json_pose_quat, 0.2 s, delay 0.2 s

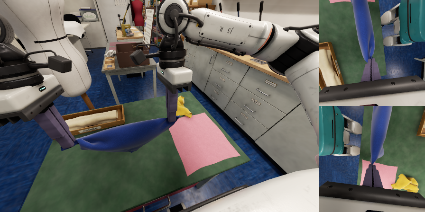R 362 -133 1026, -20 0 -98, 98 -1 -20, 2. L 362 171 1028, -20 0 -98, -98 1 20, 2. Base. Head -17 43. Camera 149 -25 1298, 70 -22 -68, -30 -95 0
{"right": {"position": [0.362, -0.133, 1.026], "rotation": [0.071, -0.707, -0.700, 0.071], "gripper": 0.002}, "left": {"position": [0.362, 0.171, 1.028], "rotation": [0.071, 0.700, -0.707, -0.068], "gripper": 0.002}, "base": [0.000, 0.000, 0.000], "head": [-0.301, 0.752]}

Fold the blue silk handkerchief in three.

{"right": {"position": [0.349, -0.133, 0.988], "gripper": 0.000}, "left": {"position": [0.349, 0.171, 0.991], "gripper": 0.000}}
